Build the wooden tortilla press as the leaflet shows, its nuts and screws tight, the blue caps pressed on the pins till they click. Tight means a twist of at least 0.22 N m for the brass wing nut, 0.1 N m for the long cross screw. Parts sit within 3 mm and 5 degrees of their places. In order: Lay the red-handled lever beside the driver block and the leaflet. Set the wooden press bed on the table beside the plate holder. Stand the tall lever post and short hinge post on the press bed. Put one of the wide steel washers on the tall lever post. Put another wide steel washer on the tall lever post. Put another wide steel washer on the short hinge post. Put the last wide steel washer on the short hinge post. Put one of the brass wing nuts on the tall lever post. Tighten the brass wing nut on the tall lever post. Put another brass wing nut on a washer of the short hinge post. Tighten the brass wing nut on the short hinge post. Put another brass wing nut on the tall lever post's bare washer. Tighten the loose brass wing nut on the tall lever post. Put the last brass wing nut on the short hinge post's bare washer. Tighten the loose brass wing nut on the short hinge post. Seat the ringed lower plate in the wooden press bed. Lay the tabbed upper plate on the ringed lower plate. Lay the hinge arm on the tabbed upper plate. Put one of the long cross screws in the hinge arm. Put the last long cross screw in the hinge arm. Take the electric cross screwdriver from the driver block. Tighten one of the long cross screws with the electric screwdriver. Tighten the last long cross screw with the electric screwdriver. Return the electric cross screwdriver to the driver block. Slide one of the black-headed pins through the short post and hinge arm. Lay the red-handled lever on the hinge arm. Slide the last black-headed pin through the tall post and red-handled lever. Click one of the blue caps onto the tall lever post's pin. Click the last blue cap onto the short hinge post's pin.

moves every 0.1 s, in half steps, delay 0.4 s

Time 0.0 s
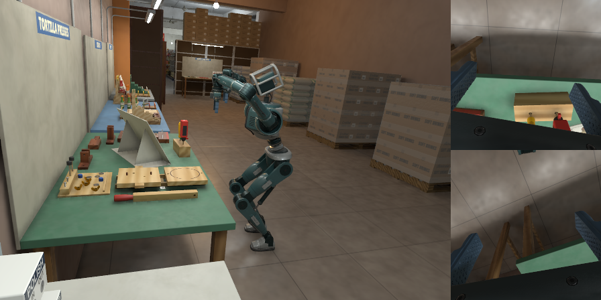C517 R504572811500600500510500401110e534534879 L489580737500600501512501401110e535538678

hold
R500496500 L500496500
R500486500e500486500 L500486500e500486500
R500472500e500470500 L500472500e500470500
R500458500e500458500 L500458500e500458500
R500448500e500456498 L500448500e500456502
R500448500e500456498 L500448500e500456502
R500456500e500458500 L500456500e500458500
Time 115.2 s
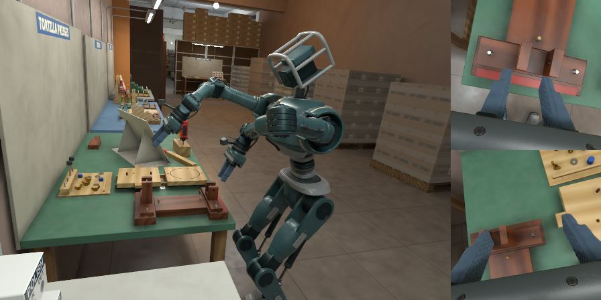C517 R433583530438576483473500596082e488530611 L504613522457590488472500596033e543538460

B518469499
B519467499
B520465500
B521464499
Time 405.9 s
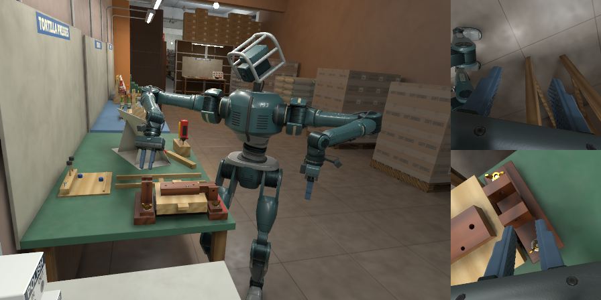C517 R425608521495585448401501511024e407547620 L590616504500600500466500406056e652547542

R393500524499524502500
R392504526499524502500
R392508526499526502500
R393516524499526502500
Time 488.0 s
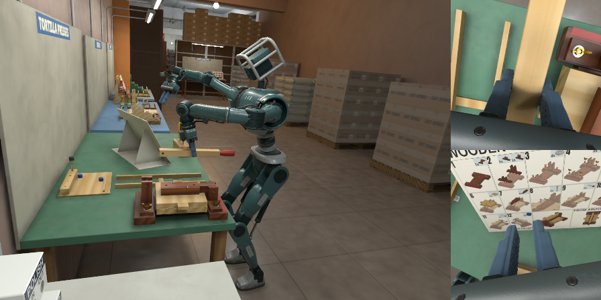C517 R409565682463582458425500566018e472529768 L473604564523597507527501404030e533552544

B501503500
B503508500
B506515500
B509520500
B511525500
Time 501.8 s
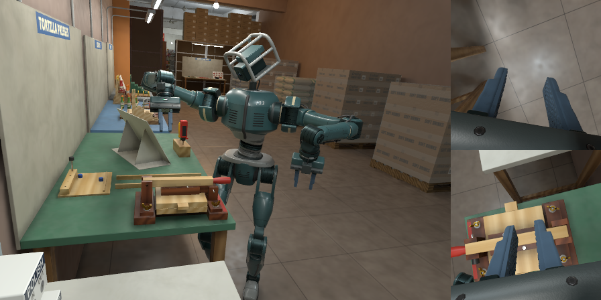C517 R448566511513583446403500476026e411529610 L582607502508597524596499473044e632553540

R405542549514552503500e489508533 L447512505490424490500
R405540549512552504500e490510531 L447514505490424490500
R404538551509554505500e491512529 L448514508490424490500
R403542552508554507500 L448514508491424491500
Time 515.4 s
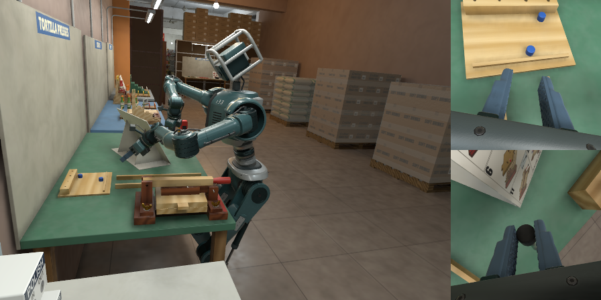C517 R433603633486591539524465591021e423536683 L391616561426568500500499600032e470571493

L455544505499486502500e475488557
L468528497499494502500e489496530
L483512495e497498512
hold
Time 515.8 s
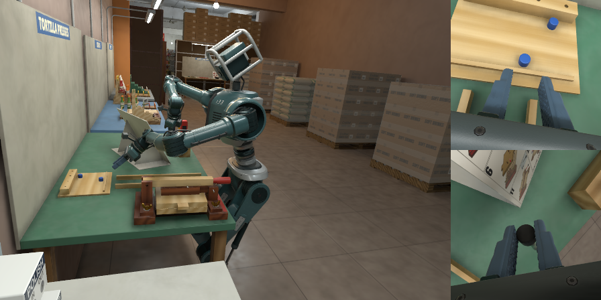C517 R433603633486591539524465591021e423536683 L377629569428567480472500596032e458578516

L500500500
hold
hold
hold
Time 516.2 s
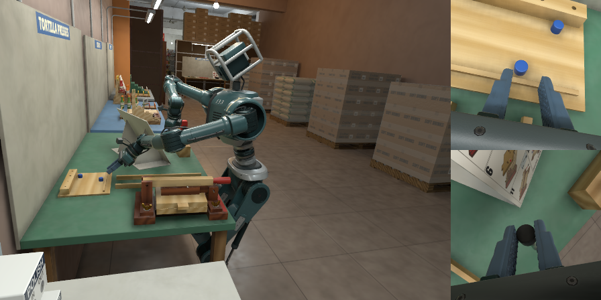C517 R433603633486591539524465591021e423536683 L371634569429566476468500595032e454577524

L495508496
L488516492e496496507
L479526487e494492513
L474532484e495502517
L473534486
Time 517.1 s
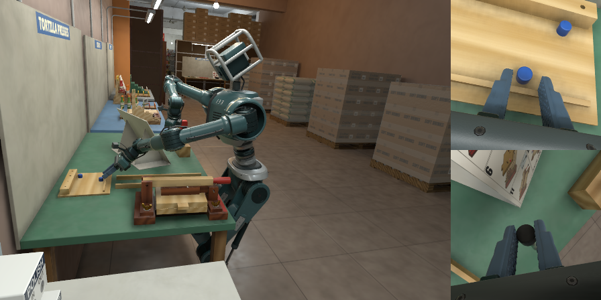C517 R433603633486591539524465591021e423536683 L366641566429566476468500595032e453576527

hold
hold
L502506501500500500485
hold
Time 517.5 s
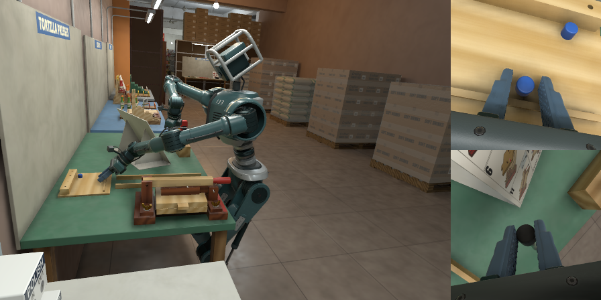C517 R433603633486591539524465591021e423536683 L362644564429566476468500595032e453579531

hold
hold
hold
L502498501
L502488501502500499497
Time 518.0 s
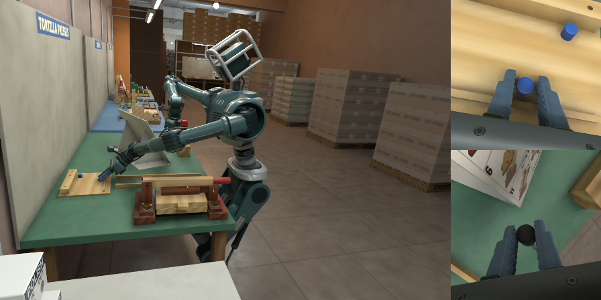C517 R433603633486591539524465591021e423536683 L362644564429566476468501595021e453579531

L500464500
L501446498
L500448500
L500462500
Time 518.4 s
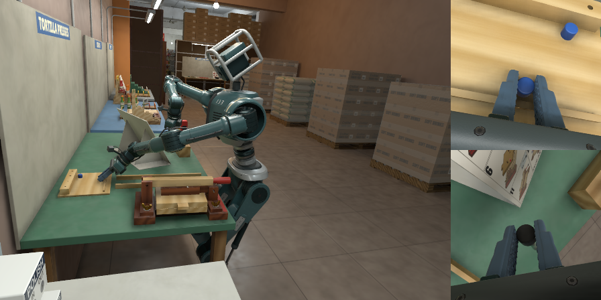C517 R433603633486591539524465591021e423536683 L363643564429566476468500595019e453579531

L500480500
hold
hold
R496500484492508500500 L508498488509496498500
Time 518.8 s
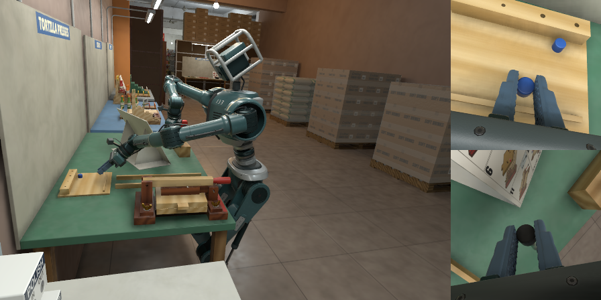C517 R433603633486591539524465591021e423536683 L363634564429566477468500595019e453574527

R492502464481516501500 L518498474522492496500
R487504438467528499500 L529496452540484493500
R482504413455538497500 L539494439555478491500
R477502395450544493500 L546490428564474488500e557500392
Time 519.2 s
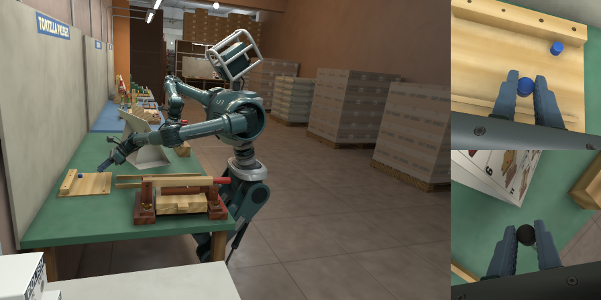C517 R433603632486591538524466591021e423536683 L363632564429567477468499595019e452573527

R478500385448546491500 L550490423567472484500e566500396
R481500380451546488500 L550488421566470480500e571502408
R484500378455542484500 L553490420566468476500
R486498379458540481500 L553488420565466471500
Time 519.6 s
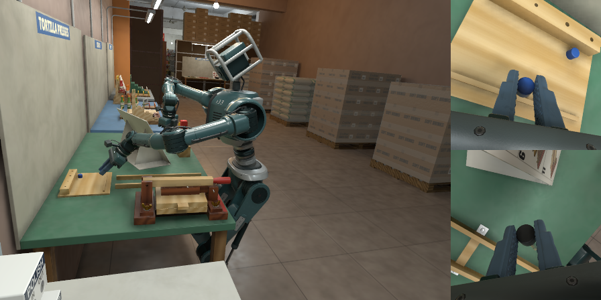C517 R430604617494599515545489589021e423538683 L370631553435575491455472585019e458573512

R490498380460538480500 L553488420562466466500
R494498379463534478500 L553488420559466463500
R498496379467532478500e487530446 L553488420556466460500
R500496379469530476500e489528438 L555488418553466453500
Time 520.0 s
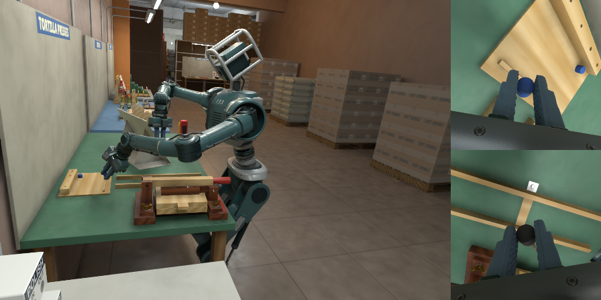C517 R426604592503598482571510569021e420543678 L381629537447583516432447551019e473574492

R504498382469526476500e492534437 L552486422550468452500
R506504387471524477500e496538436 L551486425543472452500
R510512397475522478490 L547488433538474455500
R510528417480516482500 L534488448530480463500
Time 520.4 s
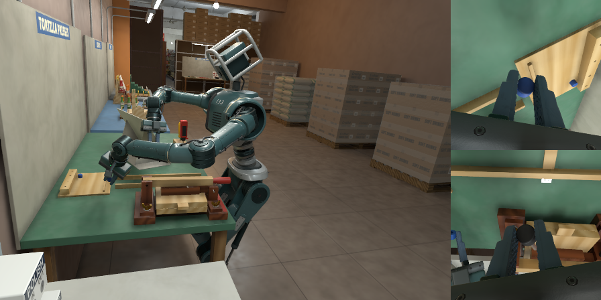C517 R424603566511589457588512546021e417550668 L393626520463584540410456508019e485574482

R507544442487512488500 L525494466520488475500
R503548470493506494500 L510496486508494488500
R503540490497502497500 L504500495
R502522499
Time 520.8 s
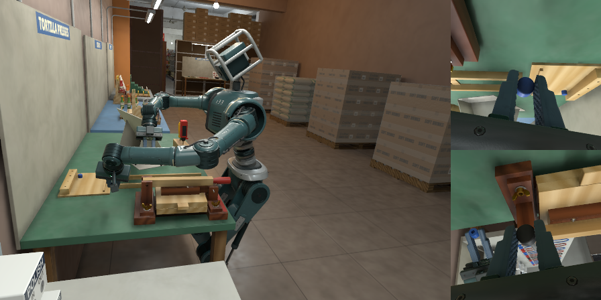C517 R426605544516577439596503528021e416558654 L403623504479578560403490479019e489574480

R500508500
hold
hold
hold
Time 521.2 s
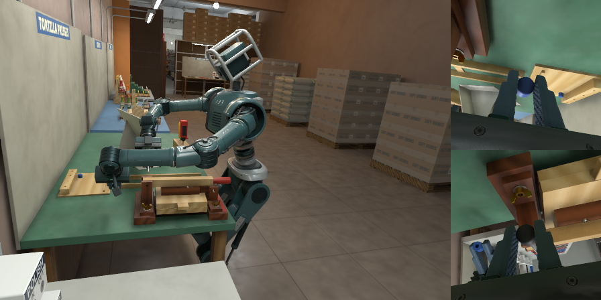C517 R426614538517574435597500525021e417565649 L406622501483575563403500474019e488573480

R502500501e497474497
Re495448496
Re497444491
Re499446489 Le502500501
Re501452488
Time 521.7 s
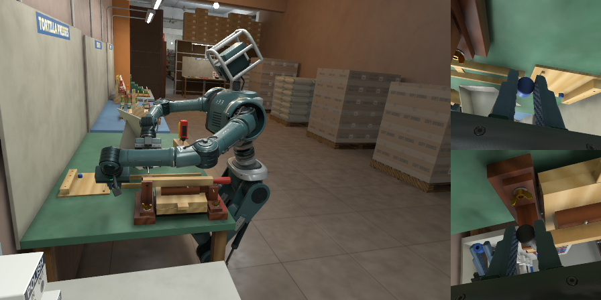C517 R426614538517574435597500525021e417566649 L406622501483576563403500474019e488573480

hold
hold
hold
R498506499
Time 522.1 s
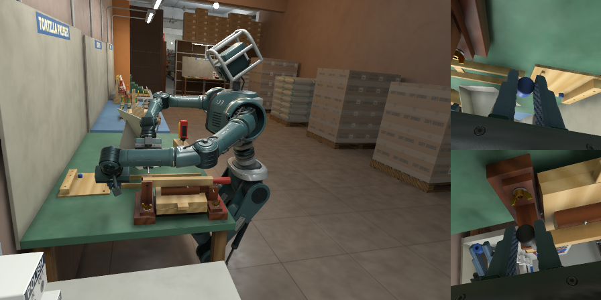C517 R426614538517574435597500525021e416555647 L405622501483576563403500474019e488573480

R499512498
R497518495
R496518493
R498516491
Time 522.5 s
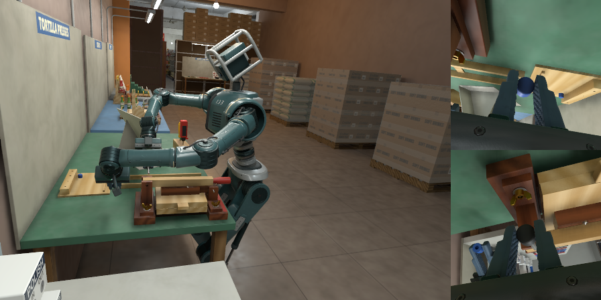C517 R426614538517574435597500525021e416552646 L406622501483576563403500474019e488574480

R500510494
hold
hold
hold
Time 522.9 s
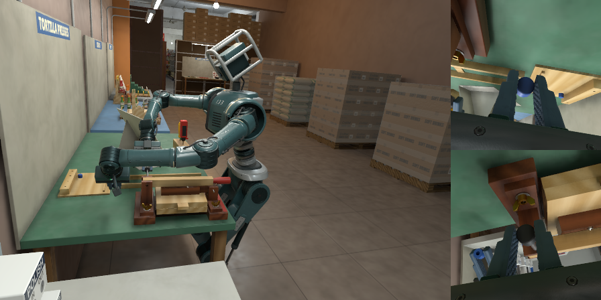C517 R426618537517574435597500525021e416554645 L405622501483576563403500474019e488574480

R498500499
R498500499501502498500
R499502496
R500500492
R503500488
R505500489
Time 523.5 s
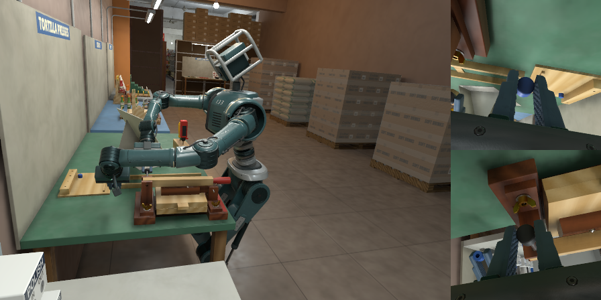C517 R426619536517574435597500525021e416555644 L406622501483576563403500474019e488574480

R503500488
R501500490
R503500488
R503500488
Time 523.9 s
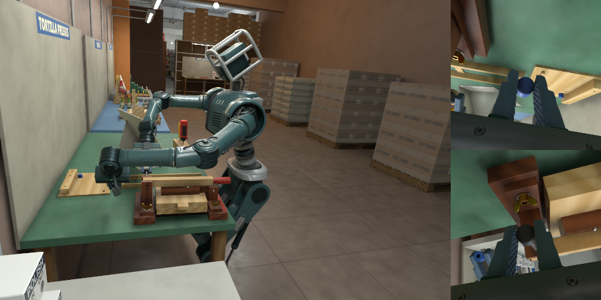C517 R426619535517574435597499524021e417555643 L405622501483576563403500474019e488574480

R503500488
R503500490
R503500490
R503500488
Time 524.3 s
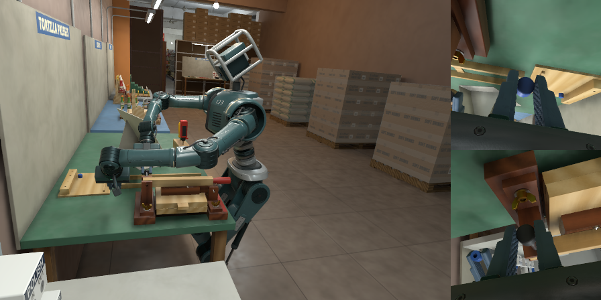C517 R426619532517574435597499524021e417556640 L405622501483576563403500474019e488574480

R503500490
hold
hold
hold
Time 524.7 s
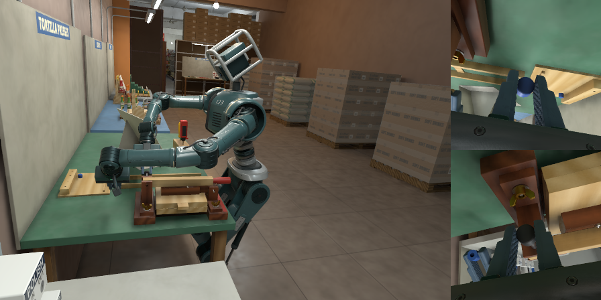C517 R427619530517574435597499524021e418556638 L405622501483576563403500474019e488574480

R502500492
R503500484
R504500480
R506500481
R503500488
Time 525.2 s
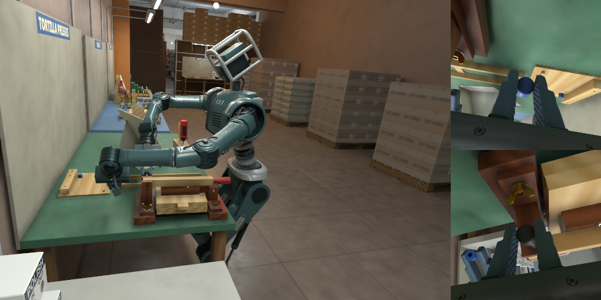C517 R427619529517574435597499524021e418556637 L405622501483576563403500474019e488574480

hold
hold
hold
hold
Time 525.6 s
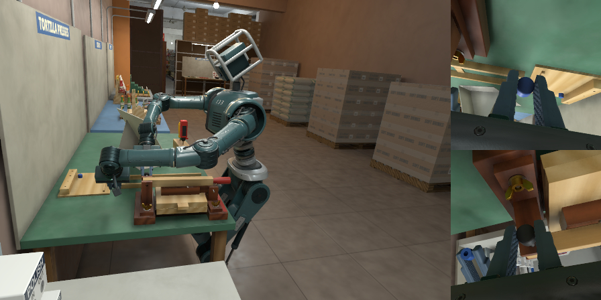C517 R428619525517574435597499524021e419556633 L406622501483576563403500474019e488574480

R501500498
R502500494
R503500490
R503502488
R501502488
R503500488
R503500488
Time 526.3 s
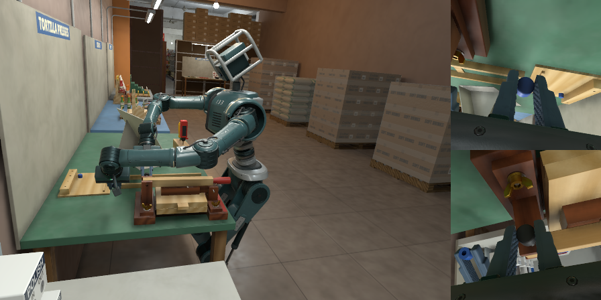C517 R429619524517574435597499524021e419557633 L405622501483576563403500474019e488574480

R501502488
R501502488
R503502488
R503502488
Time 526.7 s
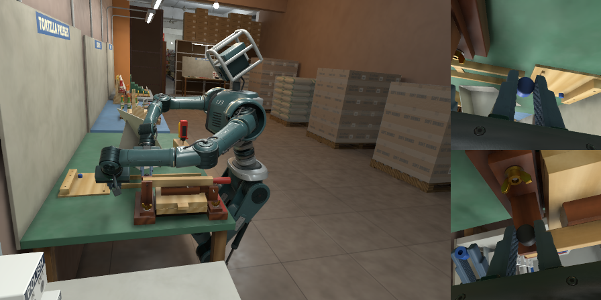C517 R429619522517574435597499524021e420557630 L406622501483576563403500474019e488574480

R503502488
R501502488
R503502488
R503502488
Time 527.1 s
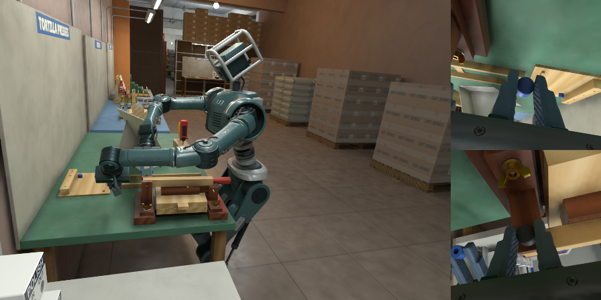C517 R430619519517574435597499524021e421557628 L406622501483576563403500474019e488574480

R500500500
hold
hold
hold
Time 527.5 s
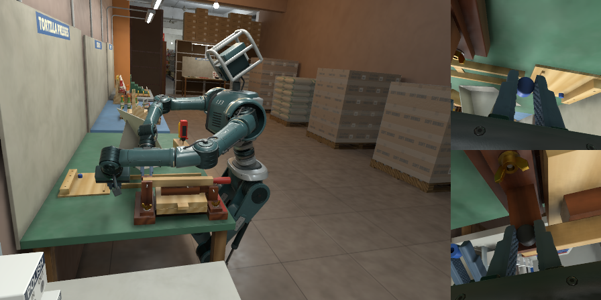C517 R431619517517574435597499524021e422558626 L406622501483576563403500474019e488574480

hold
hold
R500502500 L514492496
L530482490
L553468482498500499500
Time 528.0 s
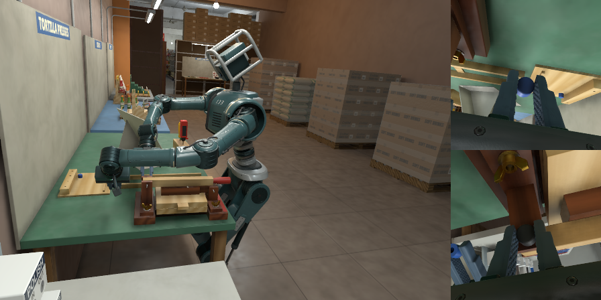C517 R431619517517574435597499524021e421558626 L406622501483576563403500474019e488574480

L571458479
L585448475498500499500
L587448474498500499500
L585454473496500499500
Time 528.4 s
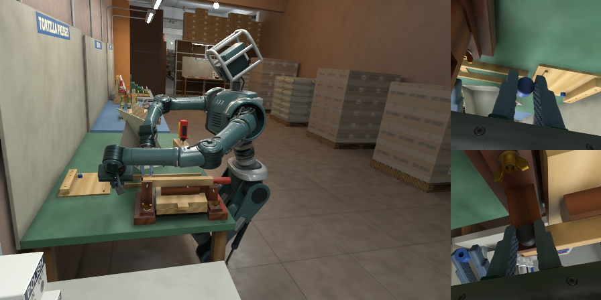C517 R431619517517574435597499524021e421558626 L410619500483576563403499474019e492573478

L578468477
L558498482
L535528487
L516542494
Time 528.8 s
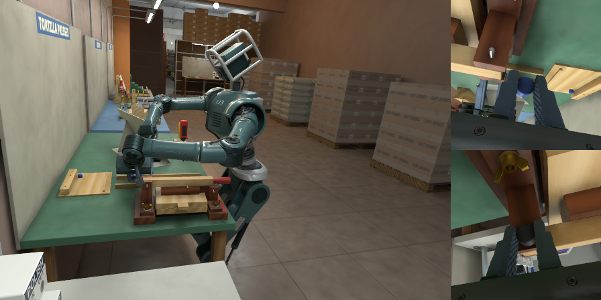C517 R431619517517574434597499524021e421558626 L427609494483577561404499474019e509568471

L504538499
L500524500499500498500
hold
hold
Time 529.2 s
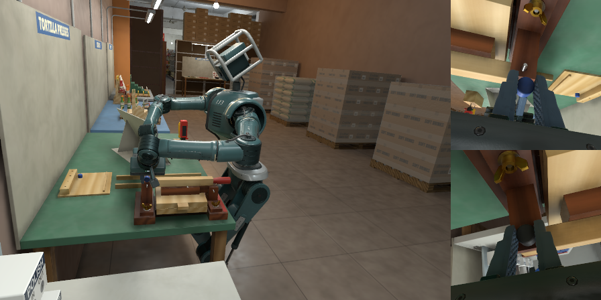C517 R431619517517574434597499524021e421558626 L438610491483578561403499474019e521564469

hold
L499506502
L497514503502500501500
L496522507
L497522510502500501500
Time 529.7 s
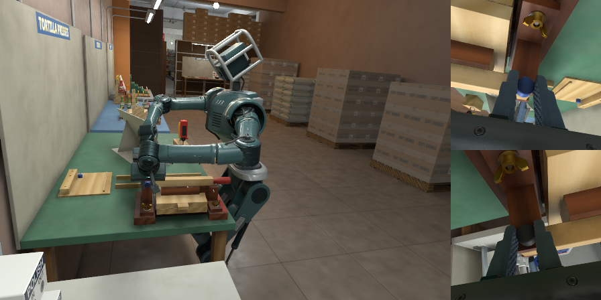C517 R431619517517574435597499524021e421558626 L439614491484578560403500474019e521566469

L497516510502502501500
L498510508
hold
hold
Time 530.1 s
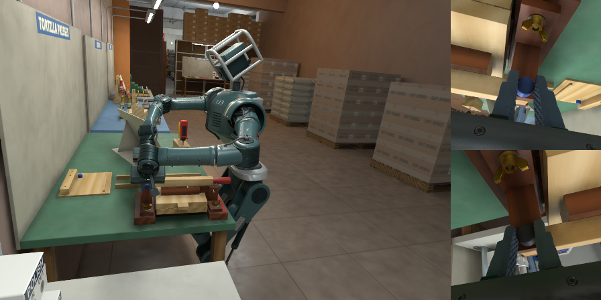C517 R431619517517574435597499524021e421558626 L438617492484578561403500474019e521566469

hold
L498500501
L496502505500498500500
L497502510
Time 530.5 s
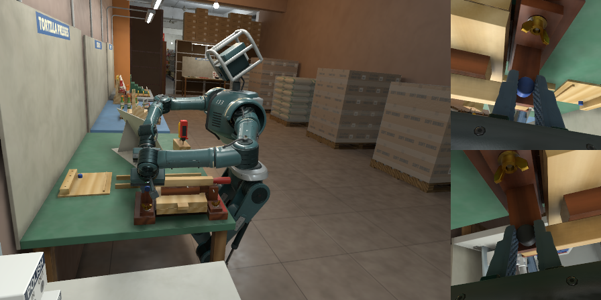C517 R431619517517574435597499524021e421558626 L438619494484577562403500475019e520567469

L497500510
L497500510
L497500512
L497500512
L497500512
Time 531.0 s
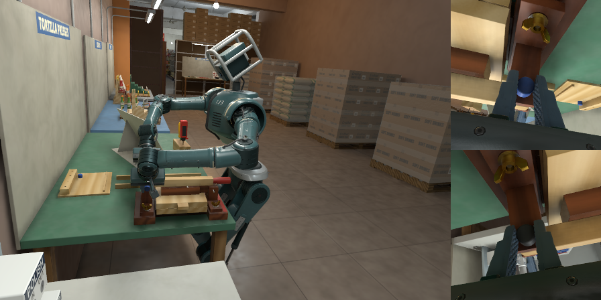C517 R431619517517574434597499524021e421558626 L437619495484577561403500474019e520568469

L497500510
hold
hold
L499500504502500501491
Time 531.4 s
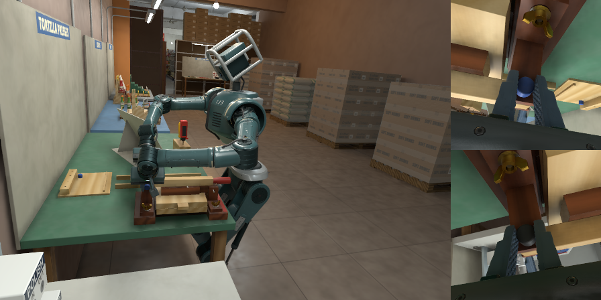C517 R431619517517574435597499524021e421558626 L437619497483577561403500474019e520568469

hold
R501502496
L499500504500502500500
hold
R502502492 L498500506
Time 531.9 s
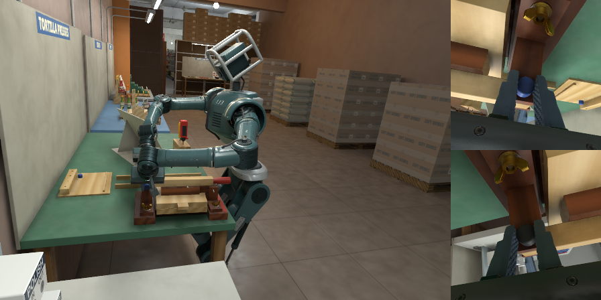C517 R430619517517574435597499524021e421558626 L436619498483577562404500474019e520568469

R503502490 L497500510
R504502487 L497500516
R506502481 L496500520
R506502479 L495500524
R507502477 L495500525
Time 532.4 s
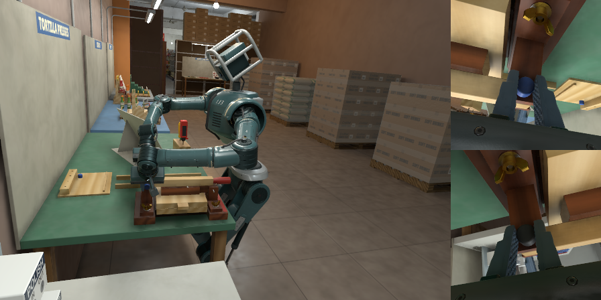C517 R430619517517574435597499524021e421558626 L436619498483577561403500474019e520568469

hold
hold
R504502487 L498502514
R502502494 L499502504
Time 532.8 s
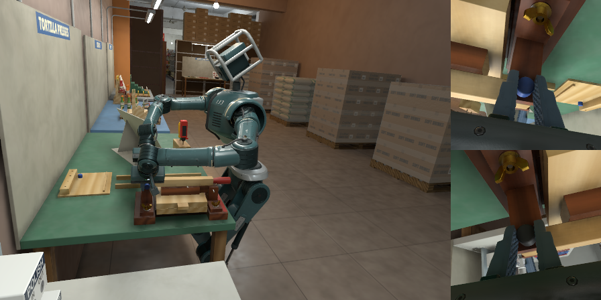C517 R430619517517575436597499524021e422558625 L436619498483578560404500473019e520568469

R501502496 L501502498
R501502498 L502502494
R500502500 L502502492
hold
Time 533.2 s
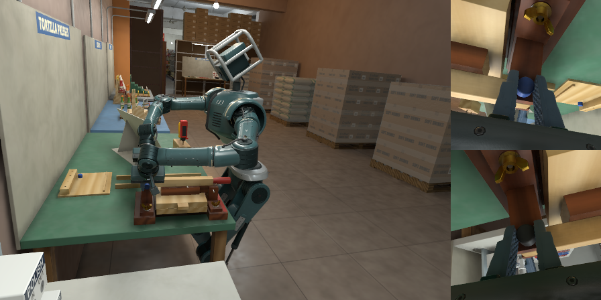C517 R430619517517575436597499524021e422558625 L436619498483578560404500474019e520568469

hold
L500500500500500500500
hold
hold
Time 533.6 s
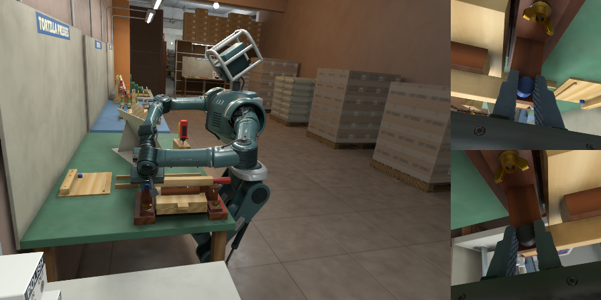C517 R431619517516574435597499524021e422558626 L436619498484577562403500475019e520568469

hold
R500502500500500500510 L501500498500500500510
R500502500500500500509 L501500498500500500508
hold
L500500500
R498496506 L502498492
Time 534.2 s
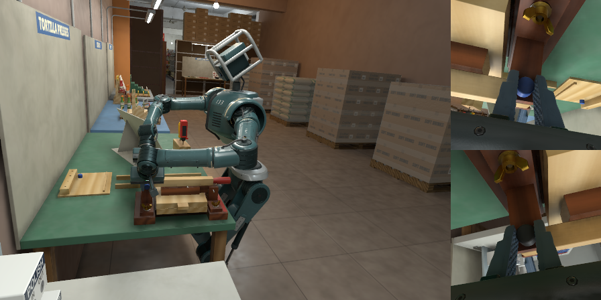C517 R431619517517574435597499524020e422558626 L436619498484577562403500474019e520568469

R494490519 L507492475
R490484533 L511486462
R491482539 L512484458
R489484536501496502500 L509482463497500503506
